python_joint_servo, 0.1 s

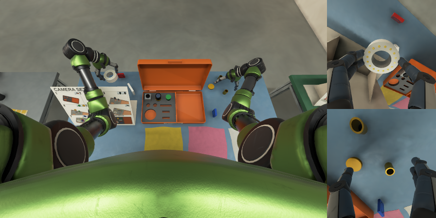R joints 32 30 62 39 -100 82, 585 -459 64, -1 -2 -100, -34 -94 2, 126, tips 0 -75 145, 12 74 147, -12 74 147. L joints 22 23 98 43 -109 115, 575 338 203, 0 0 -100, 47 -88 0, 72, tips 0 45 145, 12 -44 146, -12 -44 146. Torso joints 724. Base. Head 0 69. Camera 91 0 854, 36 0 -93, 0 -100 0
right.servo_j([0.559, 0.530, 1.088, 0.674, -1.740, 1.435])
right.gripper.move(0.126)
right.move_thumb(0.000, -0.075, 0.145)
right.move_index(0.012, 0.074, 0.147)
right.move_middle(-0.012, 0.074, 0.147)
left.servo_j([0.376, 0.395, 1.715, 0.748, -1.904, 2.014])
left.gripper.move(0.072)
left.move_thumb(0.000, 0.045, 0.145)
left.move_index(0.012, -0.044, 0.146)
left.move_middle(-0.012, -0.044, 0.146)
torso.move(0.724)
base.move(0.000, 0.000, 0.000)
head.move(0.000, 1.199)

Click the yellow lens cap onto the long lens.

right.servo_j([0.549, 0.526, 1.091, 0.675, -1.733, 1.443])
right.move_thumb(0.000, -0.072, 0.145)
right.move_index(0.012, 0.073, 0.147)
right.move_middle(-0.012, 0.073, 0.147)
left.gripper.move(0.057)
left.move_thumb(0.000, 0.027, 0.143)
left.move_index(0.012, -0.029, 0.145)
left.move_middle(-0.012, -0.029, 0.145)
head.move(0.000, 1.197)
